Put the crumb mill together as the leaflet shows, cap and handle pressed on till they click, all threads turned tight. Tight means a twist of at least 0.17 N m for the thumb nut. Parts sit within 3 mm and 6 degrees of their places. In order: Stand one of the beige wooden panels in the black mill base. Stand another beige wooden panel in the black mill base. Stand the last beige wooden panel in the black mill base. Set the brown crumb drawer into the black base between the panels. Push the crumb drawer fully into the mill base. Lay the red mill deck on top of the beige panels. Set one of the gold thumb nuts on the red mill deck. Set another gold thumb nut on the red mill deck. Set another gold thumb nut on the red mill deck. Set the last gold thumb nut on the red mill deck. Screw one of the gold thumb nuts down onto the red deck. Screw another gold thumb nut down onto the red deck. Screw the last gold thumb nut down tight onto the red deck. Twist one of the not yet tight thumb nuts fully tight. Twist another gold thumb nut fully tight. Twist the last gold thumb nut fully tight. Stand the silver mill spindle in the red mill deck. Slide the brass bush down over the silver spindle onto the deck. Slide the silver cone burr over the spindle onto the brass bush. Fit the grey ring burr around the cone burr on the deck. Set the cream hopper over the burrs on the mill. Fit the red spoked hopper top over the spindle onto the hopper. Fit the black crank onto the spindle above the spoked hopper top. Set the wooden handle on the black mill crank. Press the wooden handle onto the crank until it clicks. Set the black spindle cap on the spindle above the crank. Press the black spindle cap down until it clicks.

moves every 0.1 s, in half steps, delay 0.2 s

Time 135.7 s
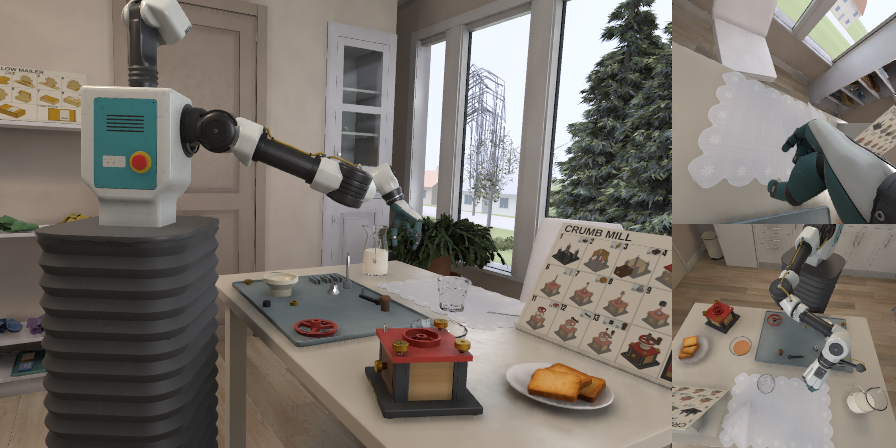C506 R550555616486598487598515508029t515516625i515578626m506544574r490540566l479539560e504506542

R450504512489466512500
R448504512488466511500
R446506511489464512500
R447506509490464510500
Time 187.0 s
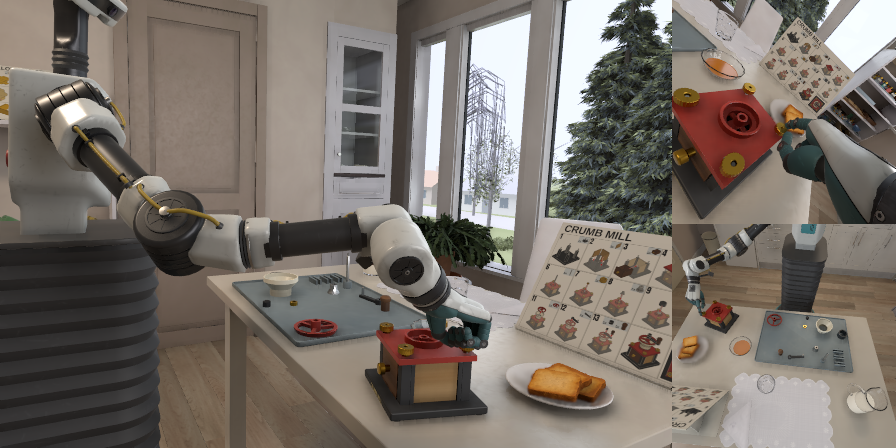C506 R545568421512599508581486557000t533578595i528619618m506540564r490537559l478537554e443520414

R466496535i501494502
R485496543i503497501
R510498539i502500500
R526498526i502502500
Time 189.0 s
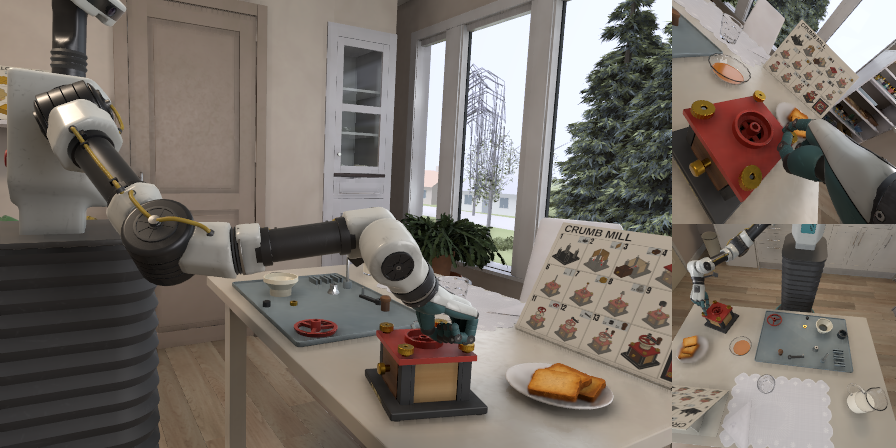C506 R544569427511599508581486557000t533578595i531609621m506540564r490537559l478537554e439523412

R487496456
R468496463i496496502
R454498485i498493503
R453498511i500492503
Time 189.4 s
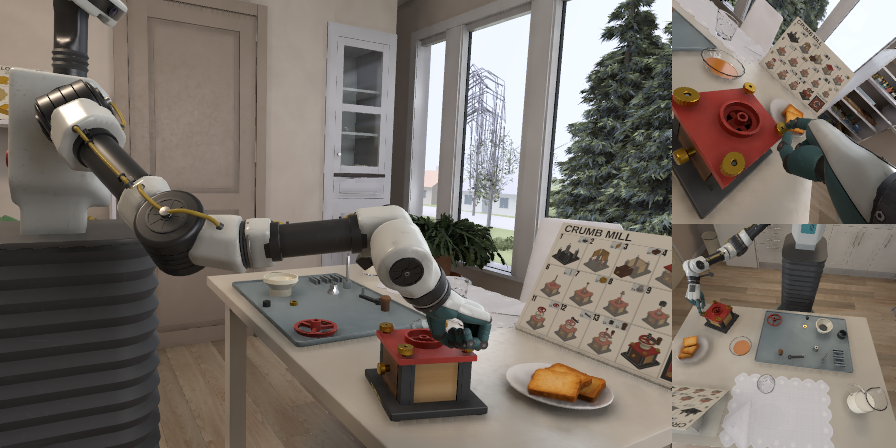C506 R545568421512599508581486557000t533578595i528618618m506540564r490537559l478537554e443520414

R466496535i501492503
R483496545i503494502
R509496540i502499501
R526498526i502502499
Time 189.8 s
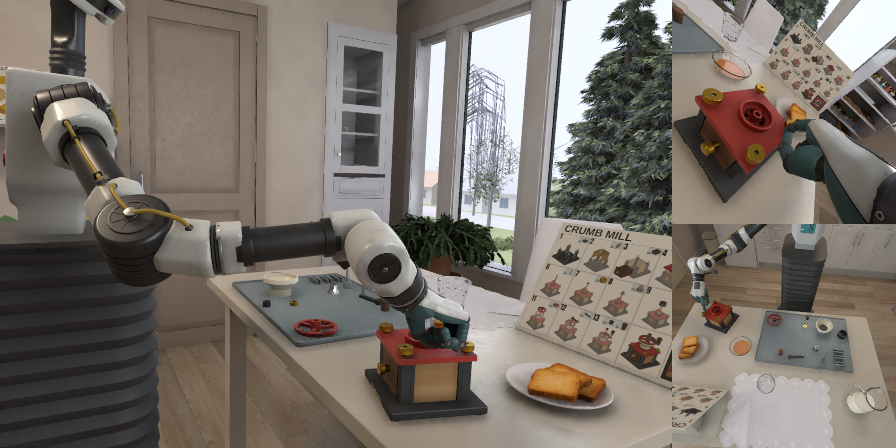C506 R538568423512599508581486556000t533578595i526608622m506540564r490537559l478537554e434521405

R534498507i501503499
R533496491
R520494489
hold
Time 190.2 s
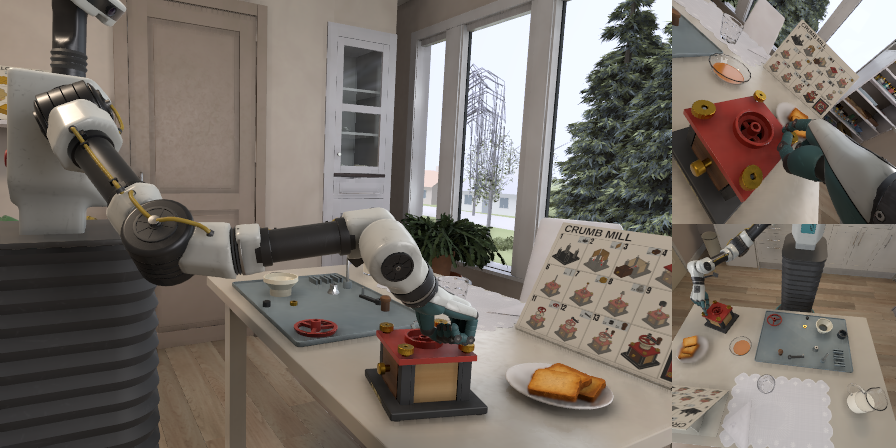C506 R544569427511599508581486557000t533578595i530610621m506540564r490537559l478537554e439523412

R496496495i497499501
Ri497498501
R496496495i497497501
R498496482
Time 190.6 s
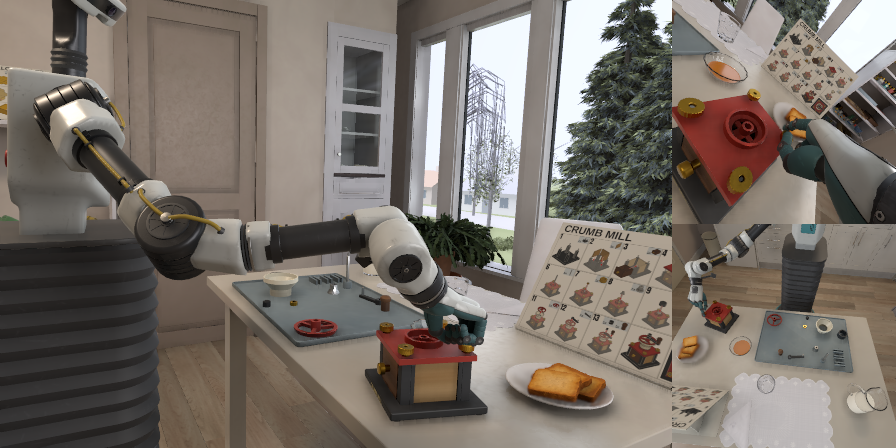C506 R546569426511599508581486557000t533578595i530613620m506540564r490537559l478537554e442522416

R497496466i498495502
R483496461
R467498467
R456498489
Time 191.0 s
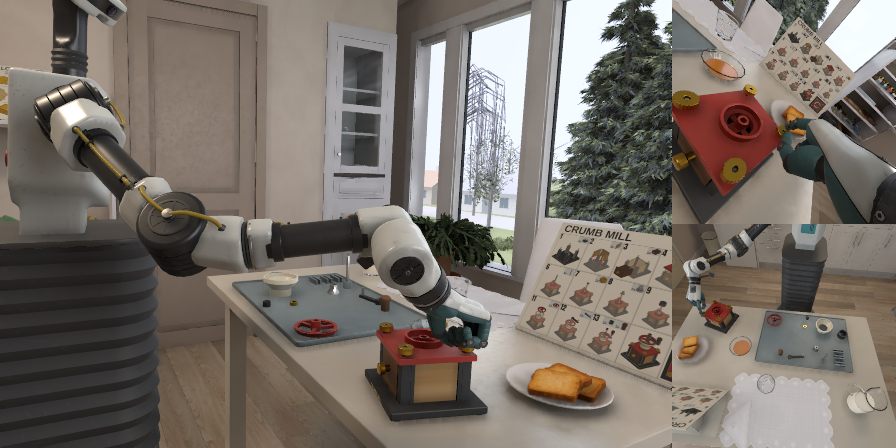C506 R546568422512599508581486557000t533578595i528616619m506540564r490537559l478537554e443521415

R455496512i501492503
R468496531i502498500
R486496541i502501499
R510498539i502503499
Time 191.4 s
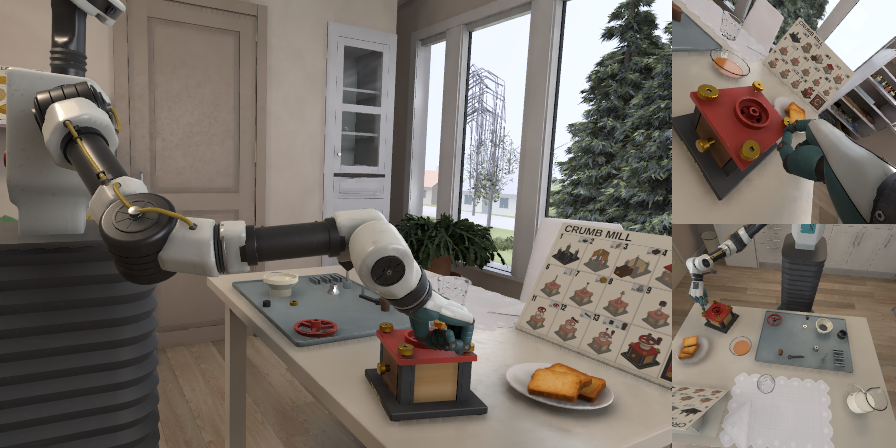C506 R539569421512599507581486557000t533578595i527607622m506540564r490537559l478537554e435521405

R528498527
R536496508
R533496491
R519494472
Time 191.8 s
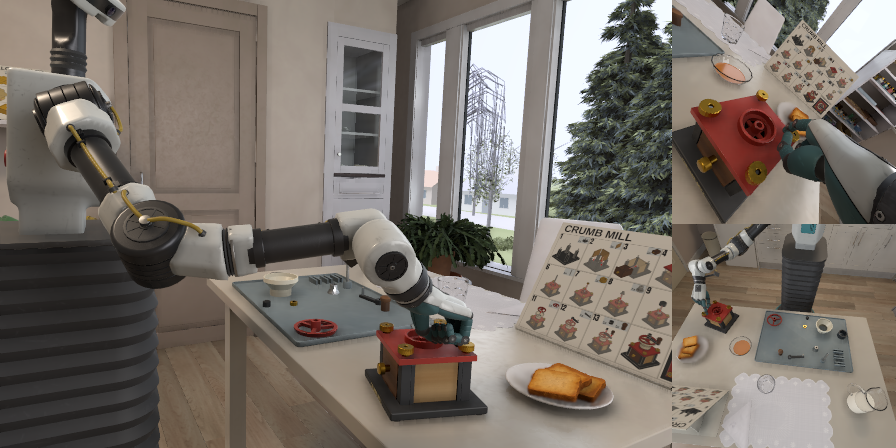C506 R542569428511599508581486557000t533578595i529609622m506540564r490537559l478537554e437524410

R506496460i497499500
R487496456i496497501
R468498465i496495502
R456498486
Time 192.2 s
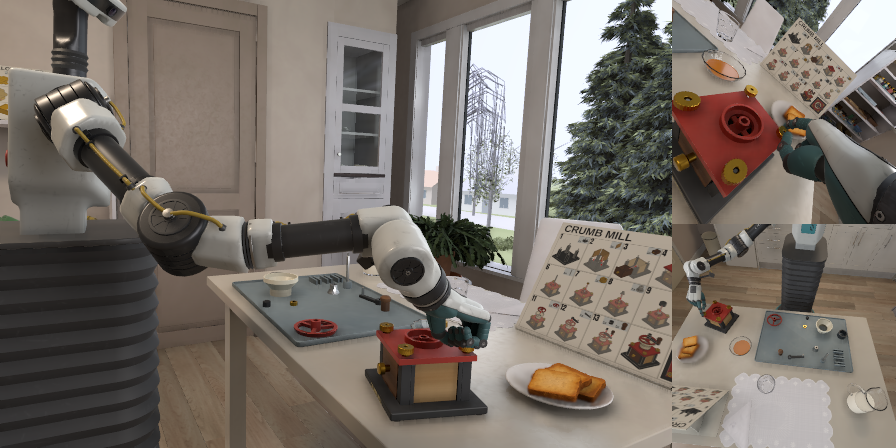C506 R546569423511599508581486557000t533578595i530617618m506540564r490537559l478537554e443521415

R452498510i501492504
R466496535i501494503
R483496545i502495502
R509496540i502499500
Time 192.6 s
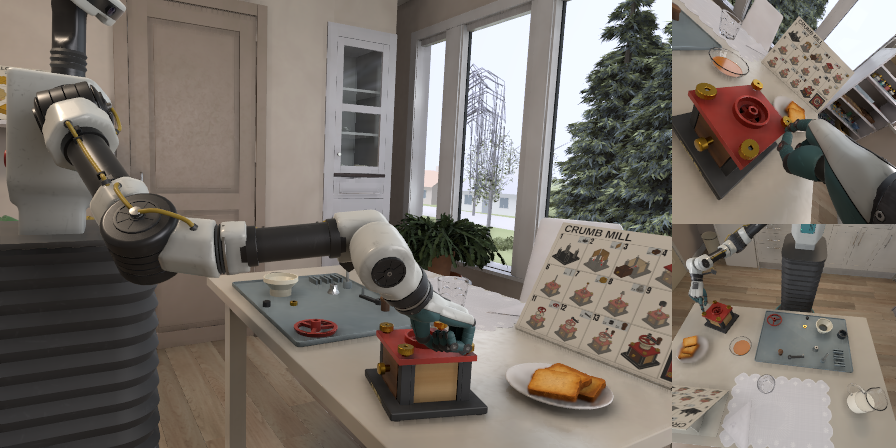C506 R540569420511599508582486556000t533578595i525611621m506540564r490537559l478537554e435521406

R526496526
R534498507i502503499
R532496489
R522494472
